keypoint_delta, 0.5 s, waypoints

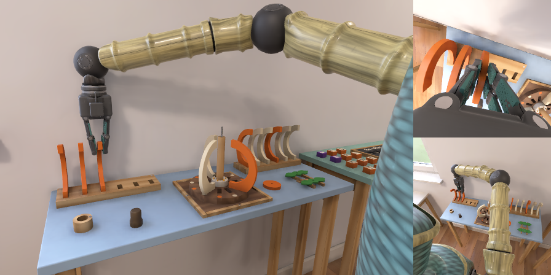R -304 207 696, 1 100 -1, 89 -1 46, 16. Camera 348, 1 24 97, 100 -3 0

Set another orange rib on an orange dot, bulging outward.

R500463500515500507486501492
